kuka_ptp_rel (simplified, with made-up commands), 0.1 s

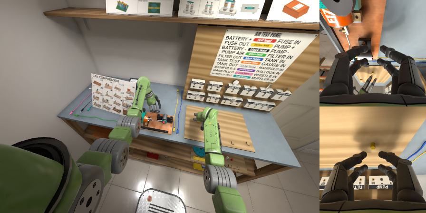R joints -4 2 46 52 154 81 72, 680 -173 68, 54 -2 -84, 2 100 -1, 26, tips 19 -21 147, 18 21 146, -18 21 146, -18 -21 146. L joints 5 43 10 48 66 -128 -134, 662 168 107, 1 -34 -94, 100 3 0, 26, tips 18 24 145, 18 -18 145, -18 -20 145, -18 19 145. Torso joints 787. Base. Camera 113 18 772, 65 15 -74, 23 -97 0

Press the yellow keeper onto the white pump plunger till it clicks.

R: PTP_REL {A1 -0.11, A2 -1.04, A3 -2.00, A4 1.22, A5 1.42, A6 -6.00, A7 2.50}
L: PTP_REL {A1 0.00, A2 0.37, A3 -0.31, A4 -0.34, A5 -0.24, A6 0.35, A7 -0.30}
L: GRIP(48.0)
L: SET_thumb({thumb_x 0.0, thumb_y -1.0, thumb_z 0.6})
